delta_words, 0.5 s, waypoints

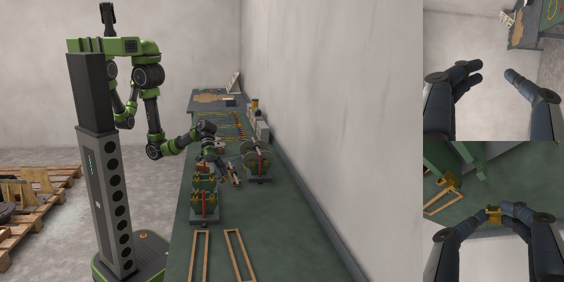R 31 584 1118, 40 88 -26, 38 10 92, 14, tips 0 -15 145, 12 17 146, -12 16 146. L -451 339 2260, 31 2 95, -1 100 -2, 31, tips 0 24 145, 12 -24 146, -12 -23 146. Base. Camera 1600, -1 35 94, 100 2 0

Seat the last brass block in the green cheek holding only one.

R left 45 down 27 near 6 tipnear 2 ccw 18 tipleft 35 close 14t500515494i500486495m500486495 L right 0 open 1t500499500i500500500m500501500 B500500500
